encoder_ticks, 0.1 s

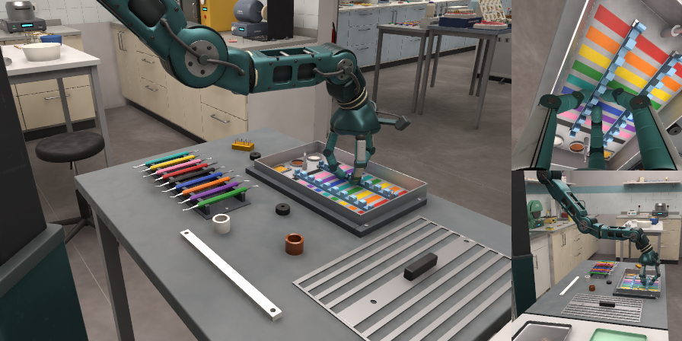R joints 53 35 54 6 -52 167, 411 -437 22, -5 1 -100, -73 68 4, 22, tips 0 -20 152, 17 10 152, -16 9 152. Torso joints 819. Base. Camera -418 -412 402, 89 19 -42, 20 -98 -2
2654,2449,2661,2119,1458,3946,22,0,-20,152,17,10,152,-16,9,152,819,0,0,2048

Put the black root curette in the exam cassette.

2653,2439,2726,2115,1404,3954,22,0,-20,152,17,9,152,-17,9,152,819,0,0,2048
